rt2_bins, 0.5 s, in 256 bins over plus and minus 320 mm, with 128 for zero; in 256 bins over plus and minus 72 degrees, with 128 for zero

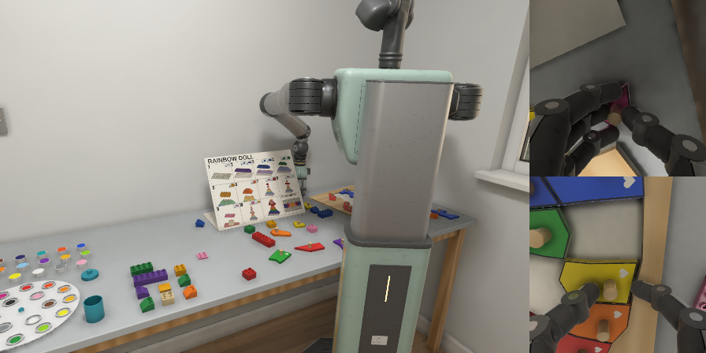R 465 -134 38, -5 -6 -100, -74 -66 8, 28, tips 0 -26 145, 23 103 129, 0 20 147, -23 103 129. L 584 195 31, -6 0 -100, 100 5 -6, 8, tips 0 12 145, 23 -5 145, 0 -14 147, -23 -4 146. Base. Camera -989 345 608, 95 1 -30, 2 -100 3

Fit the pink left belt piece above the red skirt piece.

0 128 116 146 128 127 107 206 128 129 128 128 128 128 128 128 128 128 128 128 127 110 150 128 129 134 255 128 128 128 128 128 128 128 128 128 128 128 128 128 128 128
